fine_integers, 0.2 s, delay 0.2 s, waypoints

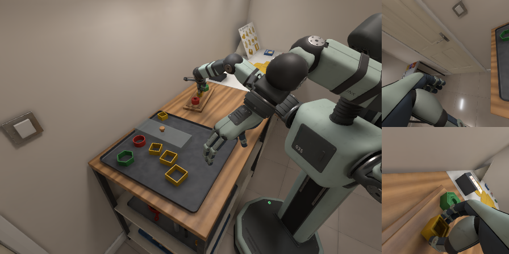R 238 -765 909, 1 -2 -100, -64 -77 1, 31, tips 13 17 104, 20 60 105, 5 60 105, -8 36 47. L 520 40 1224, 0 0 -100, -100 0 0, 81, tips 13 10 103, 18 -89 104, 3 -89 105, -11 -90 102. Base. Camera 706 310 1547, -27 -73 -63, -94 35 0
23817,-76507,90944,29430,-10679,230,3096,1329,1672,10448,1998,6027,10539,480,6028,10542,-822,3584,4664,51951,4008,122383,-22214,22213,46,8060,1262,1029,10332,1774,-8900,10427,335,-8949,10526,-1055,-9013,10209,0,0,0

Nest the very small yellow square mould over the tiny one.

23813,-76556,90522,29529,-10570,318,1643,1486,2862,10237,1968,5403,10420,533,5408,10337,-818,3493,4739,51935,4026,122376,-22215,22213,22,8060,1262,1029,10332,1774,-8900,10427,335,-8949,10526,-1055,-9013,10209,-29,40,4
